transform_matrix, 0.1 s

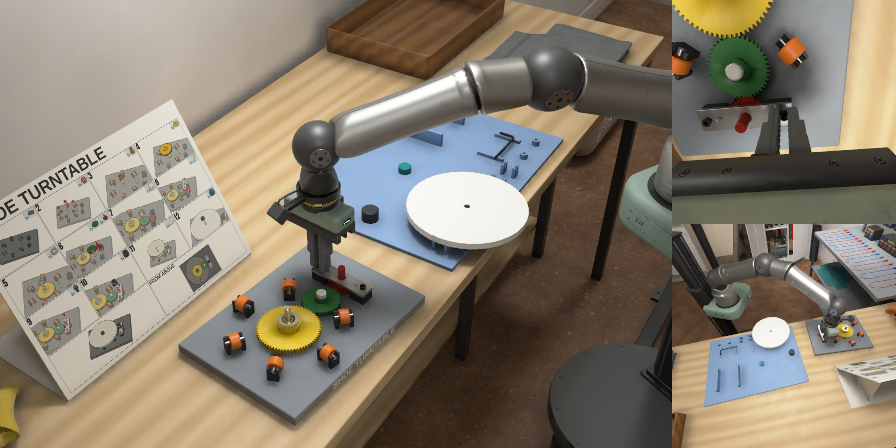R 723 -174 58, 0 0 -100, 37 -93 0, 8. Base. Camera 1254 827 1003, -39 -69 -61, -87 50 -1
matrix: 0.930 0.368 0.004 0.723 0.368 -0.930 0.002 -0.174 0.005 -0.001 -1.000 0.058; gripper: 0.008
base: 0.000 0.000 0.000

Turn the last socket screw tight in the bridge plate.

matrix: 0.997 0.080 0.005 0.723 0.080 -0.997 0.001 -0.174 0.005 -0.001 -1.000 0.058; gripper: 0.000
